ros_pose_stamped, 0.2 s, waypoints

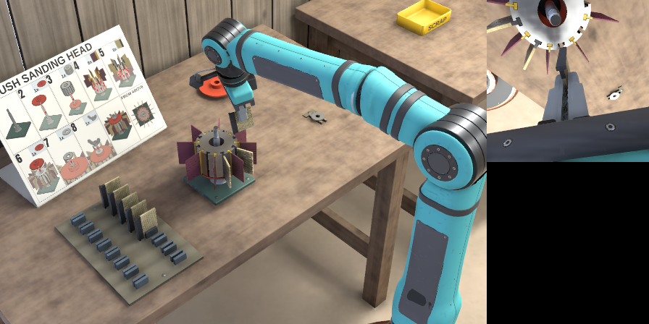R 605 51 995, 8 -20 -98, 95 -27 13, 3. Camera -522 830 2025, 62 -43 -65, -59 -81 -3
pose: {position: {x: 0.6048, y: 0.0515, z: 0.9953}, orientation: {x: 0.797, y: 0.594, z: -0.028, w: 0.105}}
gripper: {position: 0.0035}

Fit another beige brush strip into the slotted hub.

pose: {position: {x: 0.6058, y: 0.0517, z: 0.9892}, orientation: {x: 0.797, y: 0.594, z: -0.028, w: 0.105}}
gripper: {position: 0.0005}
